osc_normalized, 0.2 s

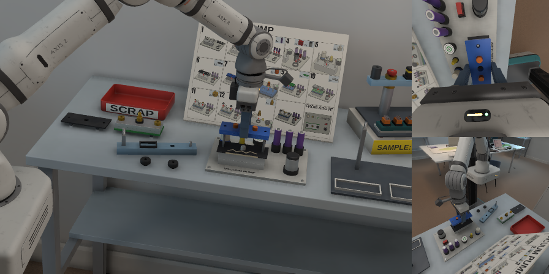R 450 -522 108, 0 -1 -100, -100 9 0, 48. Base. Camera -1063 -479 863, 89 3 -46, 7 -99 7

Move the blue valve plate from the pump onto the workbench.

[0.003, 0.097, 0.113, 0.000, 0.000, 0.000, 0.31, 0.000, 0.000, 0.000]
